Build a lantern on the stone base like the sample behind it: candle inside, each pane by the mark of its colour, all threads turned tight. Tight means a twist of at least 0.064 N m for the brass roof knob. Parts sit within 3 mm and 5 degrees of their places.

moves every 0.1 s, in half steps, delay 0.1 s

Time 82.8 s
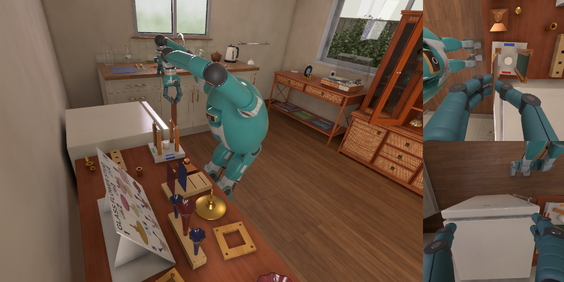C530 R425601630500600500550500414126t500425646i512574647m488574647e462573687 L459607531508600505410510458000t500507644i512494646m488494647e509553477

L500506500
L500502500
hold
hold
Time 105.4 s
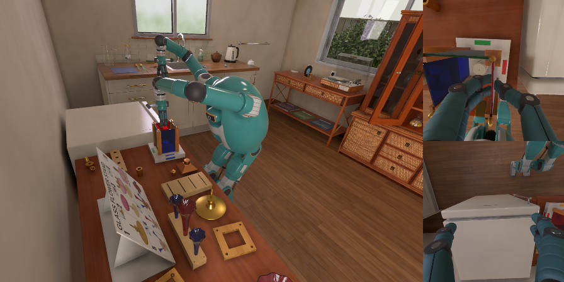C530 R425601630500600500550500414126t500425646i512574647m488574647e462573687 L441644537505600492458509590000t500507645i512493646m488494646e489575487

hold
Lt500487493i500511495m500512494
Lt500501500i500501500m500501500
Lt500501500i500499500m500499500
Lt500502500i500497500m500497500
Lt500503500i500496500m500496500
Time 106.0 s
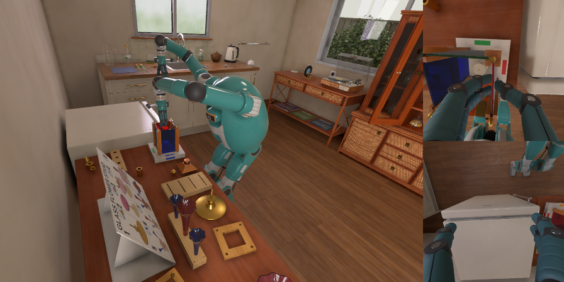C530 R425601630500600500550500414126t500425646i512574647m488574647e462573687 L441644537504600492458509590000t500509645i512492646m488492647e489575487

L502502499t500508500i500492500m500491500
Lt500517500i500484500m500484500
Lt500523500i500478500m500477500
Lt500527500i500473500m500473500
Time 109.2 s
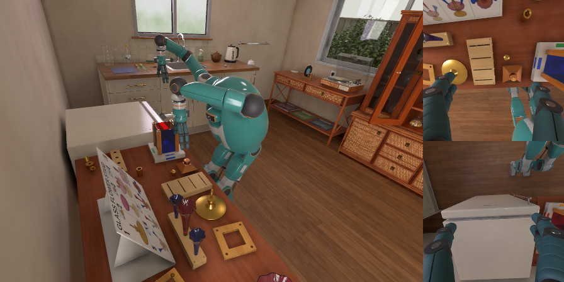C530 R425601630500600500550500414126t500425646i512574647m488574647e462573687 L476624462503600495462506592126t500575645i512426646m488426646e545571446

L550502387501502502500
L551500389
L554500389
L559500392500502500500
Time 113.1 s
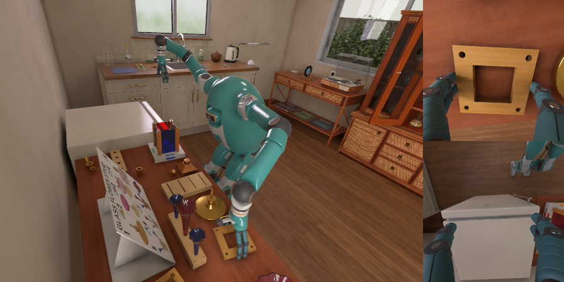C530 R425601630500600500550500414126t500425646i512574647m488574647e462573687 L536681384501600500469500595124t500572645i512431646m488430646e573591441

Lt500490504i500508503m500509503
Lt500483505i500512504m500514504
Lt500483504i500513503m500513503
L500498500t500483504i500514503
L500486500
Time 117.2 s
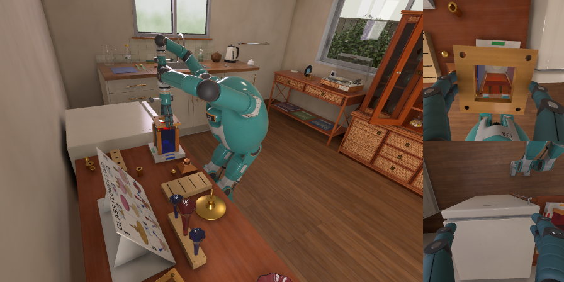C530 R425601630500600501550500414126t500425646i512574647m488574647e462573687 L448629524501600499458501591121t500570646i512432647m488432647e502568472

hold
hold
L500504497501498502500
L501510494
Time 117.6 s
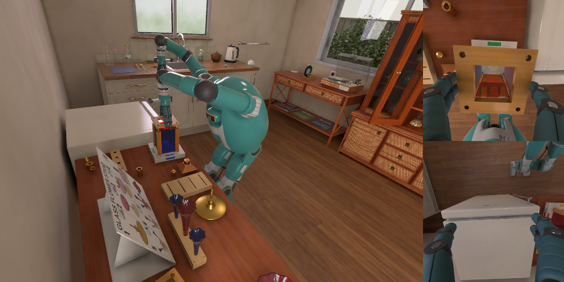C530 R425601630500600500550500414126t500425646i512574647m488574647e462573687 L447631526500600500458500591121t500570646i512432647m488432647e501569473

L501516494
L502520499
L500518500
L500514500
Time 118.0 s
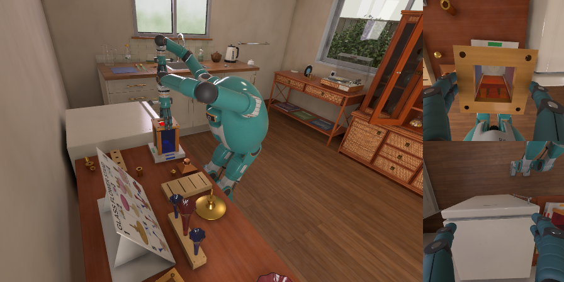C530 R425601630500600500550500414126t500425646i512574647m488574647e462573687 L447634525499600500457499590121t500570646i512432647m488432647e501571472

hold
L500502500
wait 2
Lt500492502i500507501m500506501
Lt500499500i500500501m500500501
Lt500502500i500498500m500498500
Lt500502500i500497500m500497500
Lt500502500i500498500m500498500
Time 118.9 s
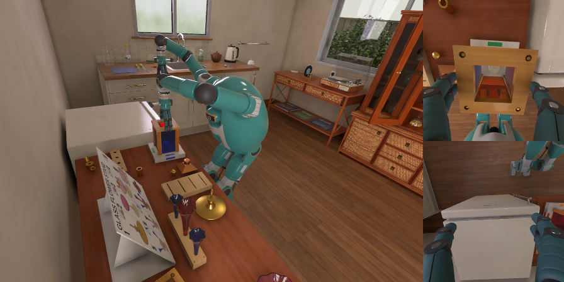C530 R425601630500600500550500414126t500425646i512574647m488574647e462573687 L447636525499600500457500590126t500573646i512430647m488430647e500571472

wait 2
Li500498500m500499500
L500492500t500501500m500498500
L500476500
L500472500
hold
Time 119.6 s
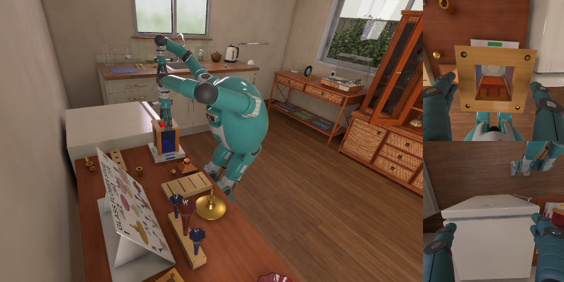C530 R425601630500600500550500414126t500425646i512574647m488574647e462573687 L447634525499600500457499590126t500575646i512426647m488426647e501571472

hold
L500500500
hold
L503490498t500492500i500508500m500508500
L508476494t500488500i500512500m500512500
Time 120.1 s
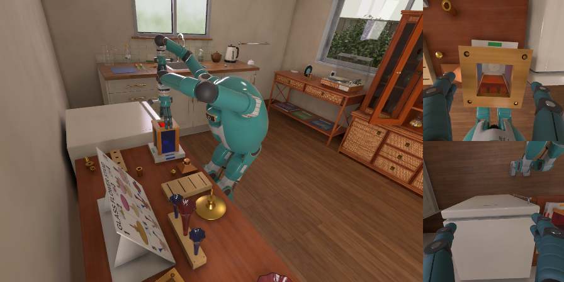C530 R425601630500600500550500414126t500425646i512574647m488574647e462573687 L447632525499600500457499590126t500575646i512426647m488426647e501570472

L521468479t500489500i500511500
L543468457500498500500t500491499i500510499m500509499
L560476437t500493499i500511499m500510499e564482449
L570488427t500494500i500511500m500510500
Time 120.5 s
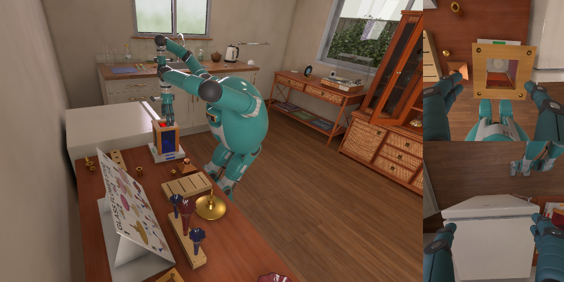C530 R425601630500600500550500414126t500425646i512574647m488574647e462573687 L452626520499600500456499590106t500563646i512439647m488439647e507567468

L573496424500498497500t500494500i500512500m500511500
L573500424t500493500i500513500m500512500
L572510426499498498500t500492500i500512500m500511500
L568526431t500492500i500512500m500512500e588516454
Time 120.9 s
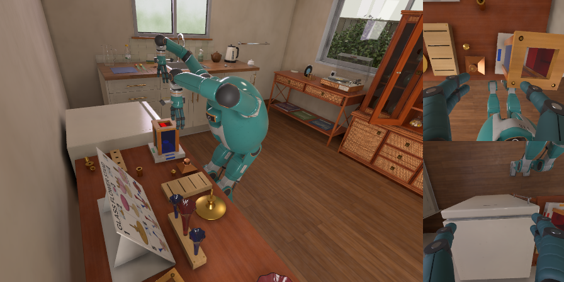C530 R425601630500600500550500414126t500425646i512574647m488574647e462573687 L468624505500600501455499589085t500555646i512454647m488452647e524567455

L557548442t500492500i500512500m500512500e570518467
L539572458499498498500t500492500i500505500m500511500
L521590474t500491500i500505500m500505500
L508600487t500491500m500504500
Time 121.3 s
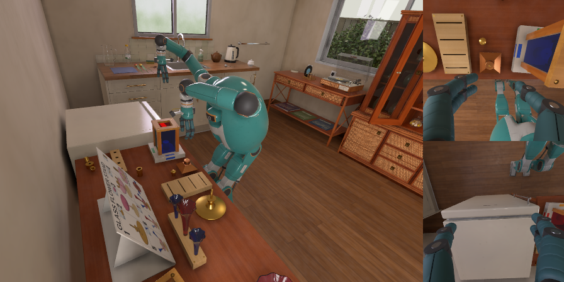C530 R425601630500600500550500414126t500425646i512574647m488574647e462573687 L480634492500600500454500589063t500545646i512466647m488465647e540571447

L502598496500498500500t500493500i500501500m500501500
L500590500t500493499i500507499m500508499e484532495
L498574501500498500500t500497500i500501500m500501500
L499554498t500495499i500504499m500504499
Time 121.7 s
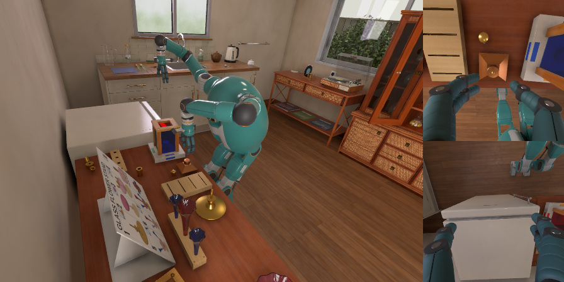C530 R425601630500600500550500414126t500425646i512574647m488574647e462573687 L481655491500600500453500588050t500536645i512469647m488469647e538580445

L499532498t500497500i500498500m500498500
L500512500m500498500
hold
hold
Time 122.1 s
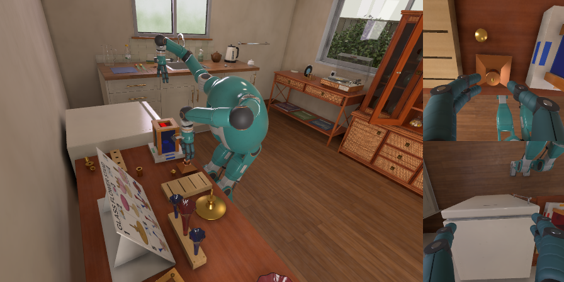C530 R425601630500600500550500414126t500425646i512574647m488574647e462573687 L481663491500600500453500588045t500532645i512470646m488471646e536583444

hold
L500508500
L501518502
L501530502
L500536500
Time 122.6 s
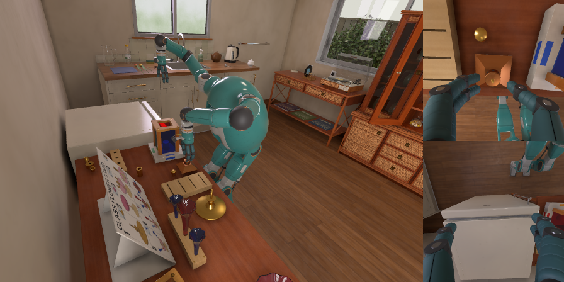C530 R425601630500600500550500414126t500425646i512574647m488574647e462573687 L481664491500600500453500588045t500532645i512469646m488469646e536584444

L500534500
L500524500
hold
hold
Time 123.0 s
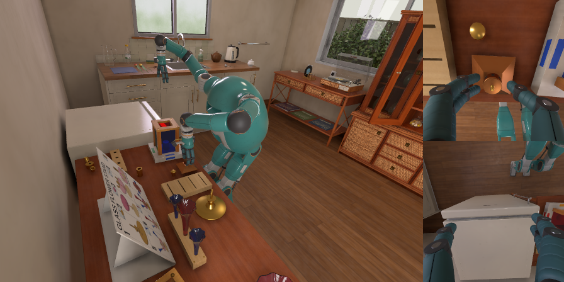C530 R425601630500600500550500414126t500425646i512574647m488574647e462573687 L482671491500600500453500588045t500532645i512469646m488469646e534588444

L500500500
hold
Lt500497500i500503500m500504500
Lt500496500i500504500m500505500
Lt500496500
Lt500496500i500504500m500505500
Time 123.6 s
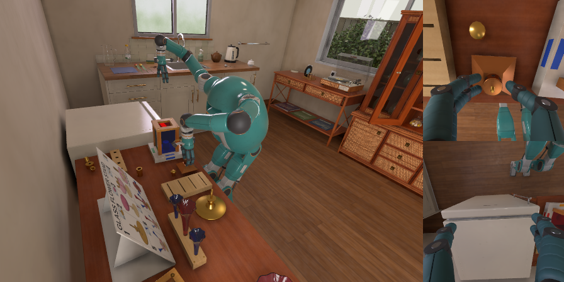C530 R425601630500600500550500414126t500425646i512574647m488574647e462573687 L482671491500600500453500588040t500529645i512472646m488473646e534588444

Lt500496500i500504500m500505500
Lt500496500i500504500
Lt500496500i500504500m500505500
Lt500496500i500504500m500505500
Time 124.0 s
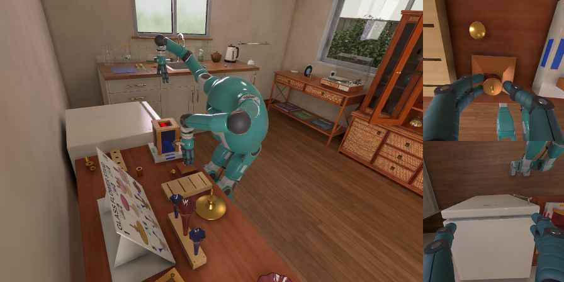C530 R425601630500600500550500414126t500425646i512574647m488574647e462573687 L482671491500600500453500588030t500524645i512477646m488477647e534588444

Lt500496500i500504500m500499500
Lt500501501i500504501m500499500
Lt500502500i500501500
Lt500494498i500503499m500507498
Lt500488496i500507497m500511497
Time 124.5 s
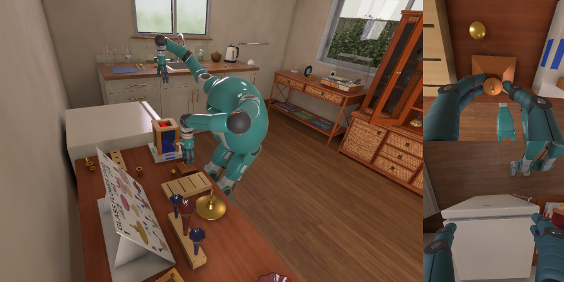C530 R425601630500600500550500414126t500425646i512574647m488574647e462573687 L482671491500600500453500588029t500524646i512479647m488477647e534588444

Lt500491497i500505498m500508498
L500496500t500491497i500506498m500508498
L500484500t500489497i500507498m500509498
L500466500t500488496m500510497
L501440502i500508498m500511497
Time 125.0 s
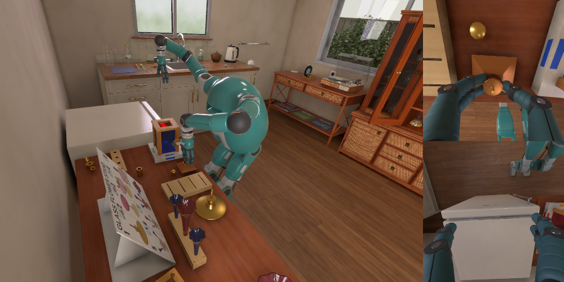C530 R425601630500600500550500414126t500425646i512574647m488574647e462573687 L482670491500600500453500588026t500522645i512480646m488479647e535587444

L501416502t500487495i500509497m500512496e518456504
Re500500500 L501392502500502500500t500485495i500511497m500513496e522446509
L501376502t500484494i500512496m500514495e523444510
L501372502502502499500e521450511
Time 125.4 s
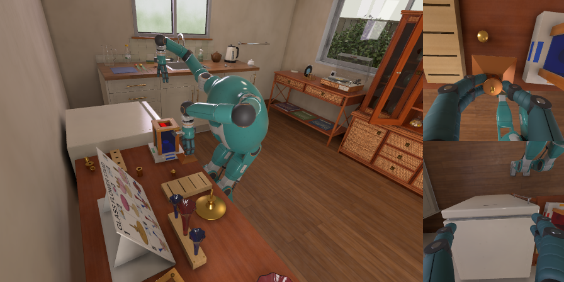C530 R425601630500600500550500414126t500425646i512574647m488574647e462572687 L481653491500600500453500589025t500522645i512480646m488479647e539579445

L495368506t500484494m500515495
L481384522500502497500
L461404542499504498500
L437434566
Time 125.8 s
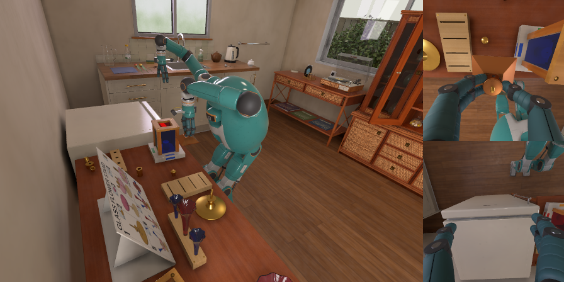C530 R425601630500600500550500414126t500425646i512574647m488574647e462573687 L479624494500600500455500589024t500522645i512481646m488479646e536567450

L419466582500502500500e401472558
L410488590e394482568
L410496590e398490575
L417502586501502502500e412498572
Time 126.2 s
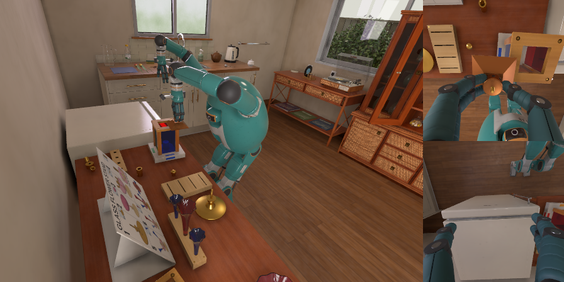C530 R425601630500600501550500414126t500425646i512574647m488574647e462573687 L464617509501600500456500590024t500522645i512481646m488479646e520563460

L428508574e426502568
L451518552
L472522529
L487514510
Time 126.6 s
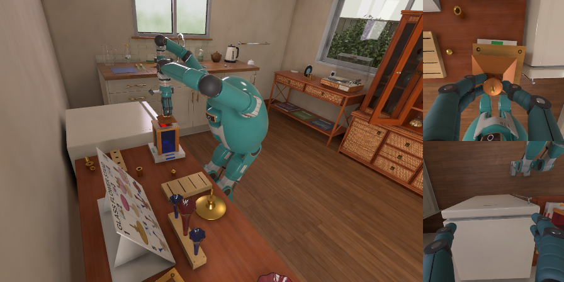C530 R425602630500600501550500414126t500425646i512574647m488574647e462573687 L449620524501600500457500590024t500522645i512481646m488479646e504564474

hold
hold
hold
L498504501499500498500
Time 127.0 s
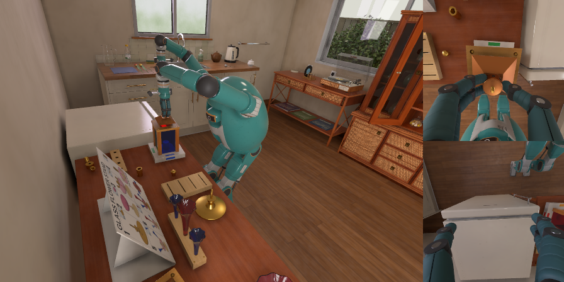C530 R425601630500600500550500414126t500425646i512574647m488574647e462573687 L447621526500600500457500590024t500522645i512481646m488479646e502564475

L497508500498498497500
L499514498498498497500
L499518498
L500516500
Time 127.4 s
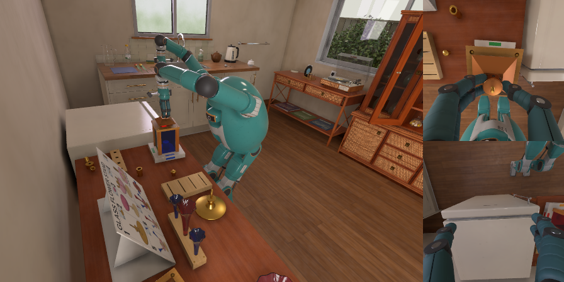C530 R425601630500600500550500414126t500425646i512574647m488574647e462573687 L447623526502600499456502590024t500522645i512481646m488479646e501565475

L500510500
L500504500
hold
hold
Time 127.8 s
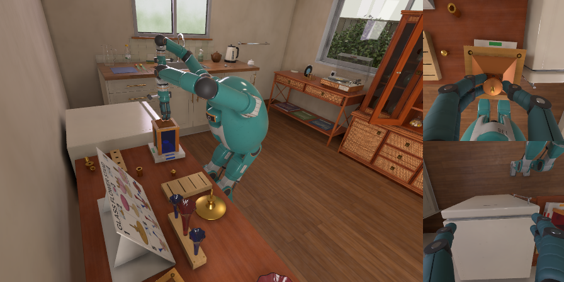C530 R425601630500600500550500414126t500425646i512574647m488574647e462573687 L447626525502600499456502590024t500522645i512481646m488479646e501566475

L500500500t500492498i500506499m500508498
Lt500499500i500501500m500501500
Lt500502500i500498500m500498500
Lt500503500i500497500m500497500
Lt500503500i500496500m500496500
Lt500504500i500495500m500495500
Li500495500
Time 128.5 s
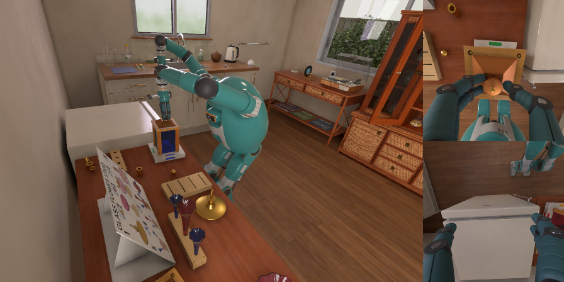C530 R425601630500600500550500414126t500425646i512574647m488574647e462573687 L447626525502600499456502590032t500525645i512477646m488475647e501566475

hold
Lm500499500
Lt500501500
L500492500
L501474502
